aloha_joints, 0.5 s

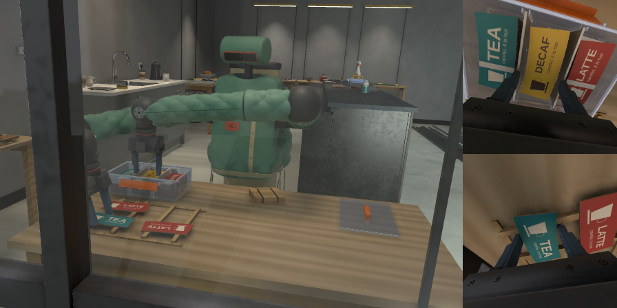R joints 79 44 -74 86 92 -88 132, 890 -251 822, 0 26 -97, -100 3 0, 65. L joints 102 6 -96 100 -76 84 -88, 619 -236 879, -6 0 -100, 0 100 0, 70. Torso joints 484. Base. Camera 1797 308 1271, -95 -20 -25, -22 97 4
[1.778, 0.110, -1.671, 1.738, -1.333, 1.458, -1.537, 0.64, 1.384, 0.772, -1.285, 1.506, 1.614, -1.536, 2.311, 0.59, 0.484, 0.000, 0.000, 0.000]

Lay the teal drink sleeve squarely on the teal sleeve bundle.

[1.809, 0.152, -1.662, 1.707, -1.282, 1.473, -1.458, 0.72, 1.384, 0.771, -1.285, 1.506, 1.613, -1.535, 2.311, 0.55, 0.485, 0.000, 0.000, 0.000]
